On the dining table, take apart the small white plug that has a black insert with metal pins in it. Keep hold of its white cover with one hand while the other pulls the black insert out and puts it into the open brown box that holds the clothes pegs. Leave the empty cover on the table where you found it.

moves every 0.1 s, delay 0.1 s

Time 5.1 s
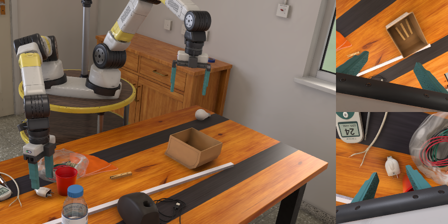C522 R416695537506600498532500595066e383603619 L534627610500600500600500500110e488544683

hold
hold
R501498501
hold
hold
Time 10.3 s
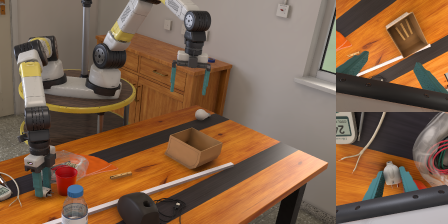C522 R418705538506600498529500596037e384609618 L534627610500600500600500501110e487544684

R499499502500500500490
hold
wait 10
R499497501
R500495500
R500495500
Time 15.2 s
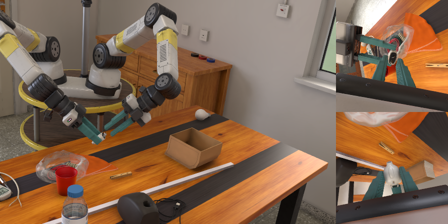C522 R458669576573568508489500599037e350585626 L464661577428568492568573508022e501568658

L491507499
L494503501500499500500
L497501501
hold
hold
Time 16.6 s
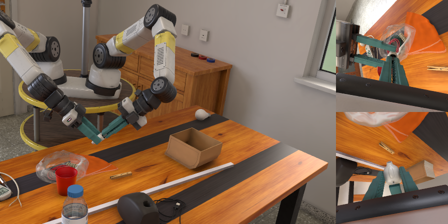C522 R458669576573568508489500599037e350585626 L461664577428568491568573510005e501570657

L503494502
L508489503
L513486503
L516486504
R499499500 L519488506500500498500
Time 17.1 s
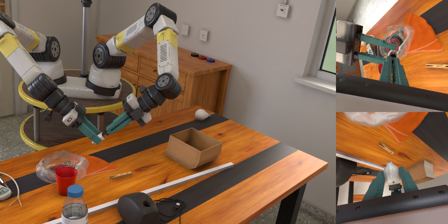C522 R458669577573568508489500599037e350585626 L466659577427568491567573510005e501568658

R496499498500501501500 L527493512501500494500
R492500494499502504500 L537498518502501490500e502493510
R485501485499504508500 L549501525502501486500
R478501478499507512500 L559502529502500484500
R471501472499509516500 L562503531502500483500
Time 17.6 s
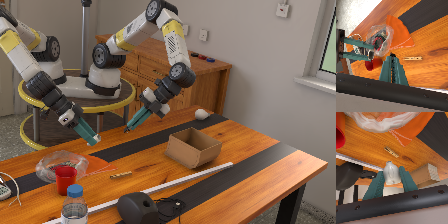C522 R453670571567574504493500600037e352583627 L487658586440580493579560511005e502564664

R467502469499509518500 L564504532503501482500
R466503467500510519500 L564506531503501482500
R465504467500510519500 L564508531503500482500
R465508468501510519500 L564510531502500482500
R465512469502510519500 L564511531502500482500
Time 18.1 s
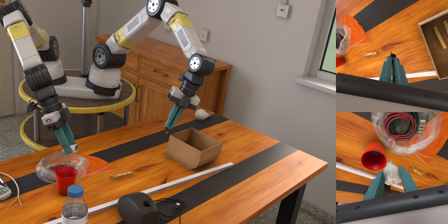C522 R435672554539592495511500599037e366577629 L523661602469595497594531512005e502559672

R467514470502510518500 L561511530503500482500
R469513472502509516500 L556510528502500483500
R475511479502507513500 L545507523502500487500
R482508486502505510500 L532505516501500491500
R489505493501503506500 L518503509501500494500
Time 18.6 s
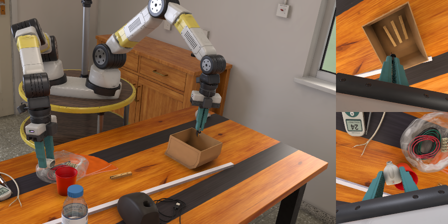C522 R419678539510599497527500596037e380590623 L553667615496600500599504513005e503558675

R495502498 L507500505
R498500500500500501500 L501499502
L500499501500500499500
hold
hold
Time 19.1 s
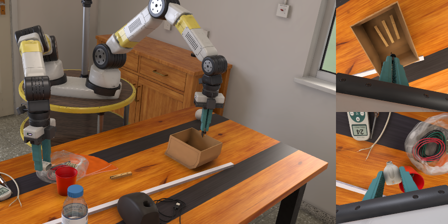C522 R417679538506600498529501596037e384596621 L557668617500600501599500513005e504558675

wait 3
L498499501
hold
hold
L499498501
hold
R499500502 L499503501
R499503502 L499510501
R499508501 L500521501
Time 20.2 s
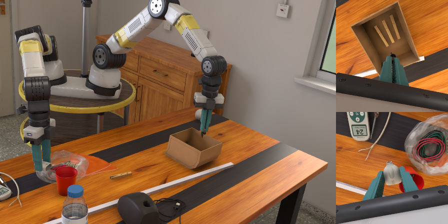C522 R417680538506600498529500596037e383596621 L556669617500600501599500513005e503559674

R498514501 L500535501
R499518501 L499542501499500500500
R499520501 L499540501
R499519502 L499534501
R499516502 L499528501
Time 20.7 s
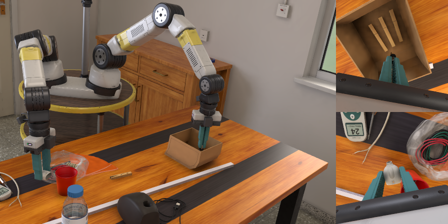C522 R417689538506600498529500596037e384599620 L557689617500600500599500513005e509566670

R499511501 L499519501
R499507501 L499512501
R499504502 L500505501500500499523
L499501501
hold
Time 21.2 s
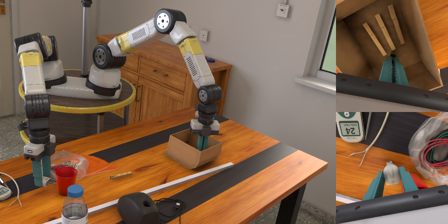C522 R417694538506600498529500596037e384602619 L557697617500600500599500513005e511571667

L499499501
hold
hold
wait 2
R499504501 L499490501
R499509501 L499479501
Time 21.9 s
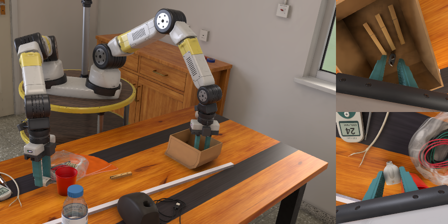C522 R417694538506600498529501596037e384602619 L557697617500600500599500513028e511571667

R499514501 L499464501e494486510
R499516501 L499451501
R499515502 L500447501
R499512501 L499451500
R499508501 L499463501
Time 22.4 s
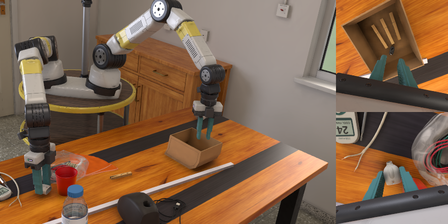C522 R417703538506600498529500596037e384607618 L557674617501600500599499513028e506562673

R499504501500500500513 L499477501
R499501501 L499489501
hold
hold
hold
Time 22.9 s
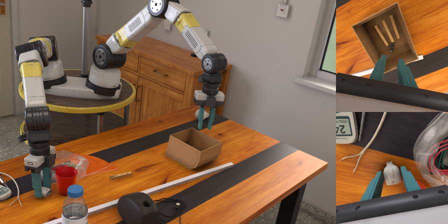C522 R417705537506600498529500596050e384609618 L557666617500600500599500513028e503558676

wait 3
R499492502
R499482502
R499467501
R499455502
R499449502
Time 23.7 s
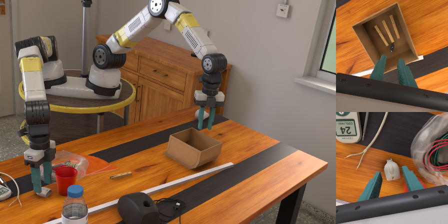C522 R417697537506600498529500596050e384604619 L557666617500600500599500513028e503558676

R499451502
R499463502
R499477501
R499490501
hold
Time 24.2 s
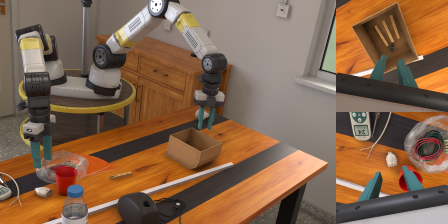C522 R417675537506600498529500596050e384595622 L557666617500600500599500513028e503558676

hold
hold
R498499502
hold
hold
hold
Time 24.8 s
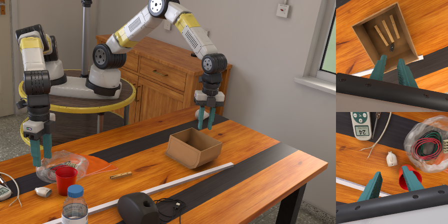C522 R417675537506600498529500596050e384595622 L557666617500600500599500513028e503558676

hold
hold
hold
hold
hold
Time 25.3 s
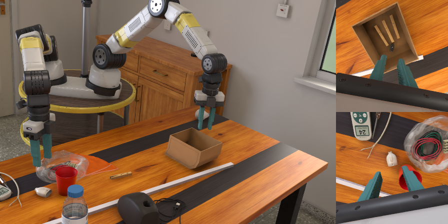C522 R417675537506600498529500596050e384595622 L557666617500600500599500513028e503558676

hold
hold
hold
hold
hold
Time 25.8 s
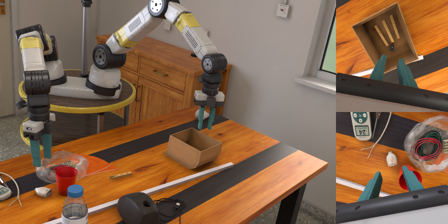C522 R417675537506600498529500596050e384595622 L557666617500600500599500513028e503558676

done
